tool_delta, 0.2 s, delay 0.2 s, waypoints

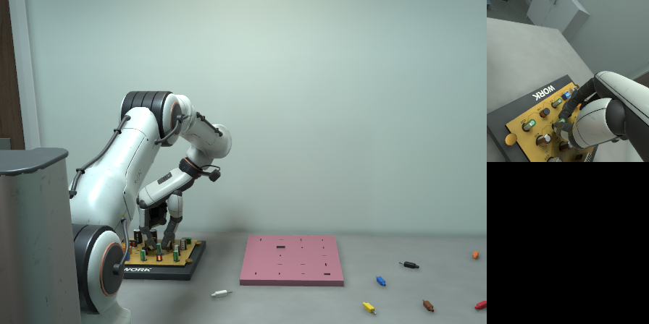R -228 532 1413, -7 100 6, -96 -5 -26, 0, tips 31 56 177, 32 84 178, 8 57 91, -14 54 84, -30 54 77. Base. Camera 593, -1 23 97, 100 3 0

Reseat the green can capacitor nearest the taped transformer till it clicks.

R500499502491501492501t502519493i498486495m500500500r500501500l502500500 B500500500
